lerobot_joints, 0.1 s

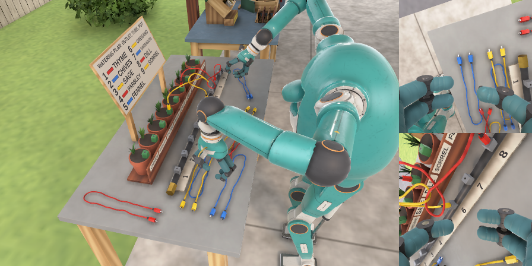R joints 92 101 -96 137 50 -40 -139, 448 -298 151, 63 17 -76, -58 -55 -60, 26, tips 0 -22 129, 12 21 131, -12 21 131. L joints 74 105 -55 114 -73 90 11, 369 418 231, 2 1 -100, 94 -34 2, 26, tips 0 22 129, 12 -21 130, -12 -21 130. Torso joints 474. Base. Camera 190 1028 933, 25 -72 -65, -96 -25 -8
{"right_j1.pos": 91.6, "right_j2.pos": 101.3, "right_j3.pos": -95.5, "right_j4.pos": 136.7, "right_j5.pos": 50.4, "right_j6.pos": -40.5, "right_j7.pos": -139.3, "right_grip.pos": 21, "right_thumb_x.pos": 0.0, "right_thumb_y.pos": -22.2, "right_thumb_z.pos": 129.1, "right_index_x.pos": 11.5, "right_index_y.pos": 21.4, "right_index_z.pos": 130.5, "right_middle_x.pos": -11.5, "right_middle_y.pos": 21.1, "right_middle_z.pos": 130.7, "left_j1.pos": 74.5, "left_j2.pos": 105.2, "left_j3.pos": -54.7, "left_j4.pos": 114.2, "left_j5.pos": -73.3, "left_j6.pos": 89.7, "left_j7.pos": 10.8, "left_grip.pos": 21, "left_thumb_x.pos": 0.0, "left_thumb_y.pos": 21.8, "left_thumb_z.pos": 129.1, "left_index_x.pos": 11.5, "left_index_y.pos": -21.5, "left_index_z.pos": 130.3, "left_middle_x.pos": -11.5, "left_middle_y.pos": -21.5, "left_middle_z.pos": 130.3, "t1.pos": 473.7, "forward.pos": 0.0, "left.pos": 0.0, "turn_left.pos": 0.0}

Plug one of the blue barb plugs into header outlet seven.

{"right_j1.pos": 91.4, "right_j2.pos": 108.4, "right_j3.pos": -96.1, "right_j4.pos": 139.8, "right_j5.pos": 63.8, "right_j6.pos": -41.1, "right_j7.pos": -141.8, "right_grip.pos": 21, "right_thumb_x.pos": 0.0, "right_thumb_y.pos": -22.1, "right_thumb_z.pos": 129.1, "right_index_x.pos": 11.5, "right_index_y.pos": 22.1, "right_index_z.pos": 130.6, "right_middle_x.pos": -11.5, "right_middle_y.pos": 20.9, "right_middle_z.pos": 130.6, "left_j1.pos": 74.5, "left_j2.pos": 105.1, "left_j3.pos": -54.7, "left_j4.pos": 114.1, "left_j5.pos": -73.3, "left_j6.pos": 89.8, "left_j7.pos": 10.8, "left_grip.pos": 21, "left_thumb_x.pos": 0.0, "left_thumb_y.pos": 21.5, "left_thumb_z.pos": 128.7, "left_index_x.pos": 11.5, "left_index_y.pos": -21.7, "left_index_z.pos": 130.3, "left_middle_x.pos": -11.5, "left_middle_y.pos": -21.7, "left_middle_z.pos": 130.3, "t1.pos": 473.7, "forward.pos": 0.0, "left.pos": 0.0, "turn_left.pos": 0.0}
